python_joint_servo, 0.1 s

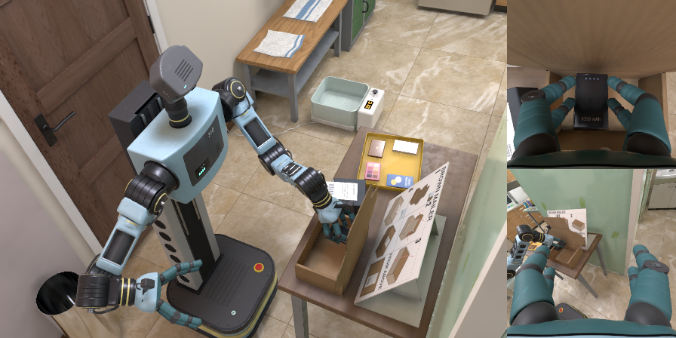R joints -16 53 72 114 111 -90 77, 374 -444 392, 76 53 -37, 47 -85 -24, 112, tips 19 -66 131, 19 66 131, -19 66 131, -19 -66 131. L joints 36 -7 -33 92 -4 -99 123, 572 23 130, 53 1 -85, 1 -100 0, 43, tips 19 29 131, 19 -29 131, -19 -33 131, -19 33 131. Torso joints 682. Base. Camera 824 -773 1348, -39 55 -74, 88 46 -11
right.servo_j([-0.283, 0.932, 1.250, 1.987, 1.946, -1.565, 1.351])
right.gripper.move(0.112)
right.move_thumb(0.019, -0.066, 0.131)
right.move_index(0.019, 0.066, 0.131)
right.move_middle(-0.019, 0.066, 0.131)
right.move_ring(-0.019, -0.066, 0.131)
left.servo_j([0.630, -0.118, -0.575, 1.600, -0.067, -1.731, 2.154])
left.gripper.move(0.043)
left.move_thumb(0.019, 0.029, 0.131)
left.move_index(0.019, -0.029, 0.131)
left.move_middle(-0.019, -0.033, 0.131)
left.move_ring(-0.019, 0.033, 0.131)
torso.move(0.682)
base.move(0.000, 0.000, 0.000)

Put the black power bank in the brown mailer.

right.servo_j([-0.283, 0.932, 1.250, 1.986, 1.947, -1.565, 1.350])
left.servo_j([0.636, -0.135, -0.581, 1.574, -0.071, -1.711, 2.161])
left.move_index(0.019, -0.030, 0.131)
left.move_middle(-0.019, -0.008, 0.125)
left.move_ring(-0.019, 0.007, 0.124)
